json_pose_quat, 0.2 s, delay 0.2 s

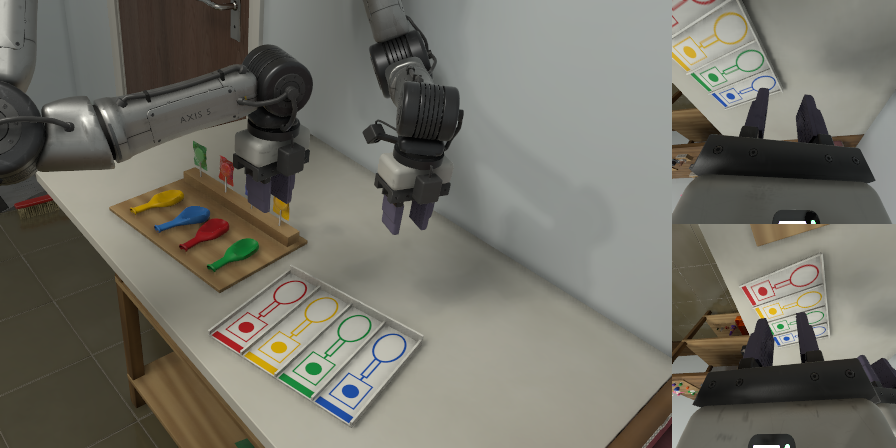R 309 -61 1004, 0 0 -100, -8 100 0, 30. L 438 94 980, 0 1 -100, 31 95 1, 36. Base. Camera 897 -519 1470, -58 59 -56, 66 74 11
{"right": {"position": [0.309, -0.061, 1.004], "rotation": [0.000, 0.041, -0.999, 0.001], "gripper": 0.030}, "left": {"position": [0.438, 0.094, 0.980], "rotation": [0.002, -0.159, -0.987, -0.003], "gripper": 0.036}, "base": [0.000, 0.000, 0.000]}

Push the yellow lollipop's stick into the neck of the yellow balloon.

{"right": {"position": [0.242, 0.004, 0.968], "rotation": [-0.001, 0.055, -0.998, 0.002]}, "left": {"position": [0.442, 0.076, 0.960], "rotation": [-0.001, -0.217, -0.976, -0.002]}}
